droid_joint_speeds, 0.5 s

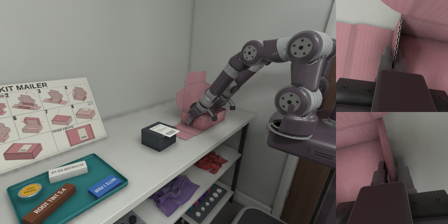R joints -13 -1 84 59 -55 14 67, 519 -128 32, 51 -9 -85, -6 -100 7, 22. L joints -14 3 82 59 -76 8 88, 534 106 25, 57 0 -82, 1 -100 0, 7. Torso joints 630. Base. Camera -14 902 423, 62 -70 -34, -74 -67 4

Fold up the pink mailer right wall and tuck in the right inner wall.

[-0.03, 0.01, 0.09, -0.11, -0.07, 0.09, 0.07, 0.84, 0.00, 0.00, 0.00, 0.00, 0.00, 0.00, 0.00, 1.00, 0.000, 0.000, 0.000, 0.000]
